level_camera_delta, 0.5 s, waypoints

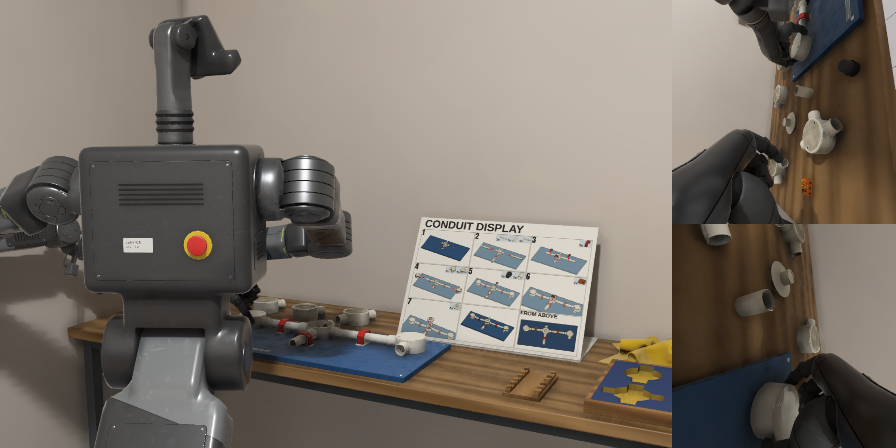R -212 503 1878, 54 84 -4, -5 8 100, 39, tips 15 11 124, 16 85 125, 6 45 63, -10 43 56, -22 42 51. L -543 438 1931, -6 82 57, -97 9 -23, 52, tips 15 -1 124, 15 -92 125, 6 -43 74, -10 -40 66, -22 -39 60. Base. Camera 540, 0 15 99, 100 1 0

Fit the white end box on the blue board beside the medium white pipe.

R499498500500501500502t500498500i500501500m500500500r500499500l500500500 L514502500491492492479t500485500i500515500m500500500r500500500l501500499 B500500500
